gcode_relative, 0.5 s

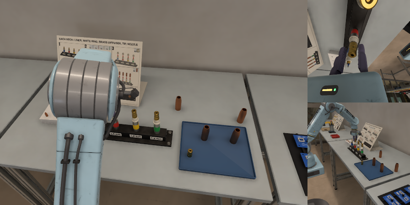R 573 26 145, 0 -1 -100, -92 -39 0, 30. Base. Camera 48 -173 717, 71 6 -70, 6 -100 -3

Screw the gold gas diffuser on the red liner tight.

G91 G1 X6.7 Y-1.3 Z0.3 A0.0 B0.2 C26.9 S0.4
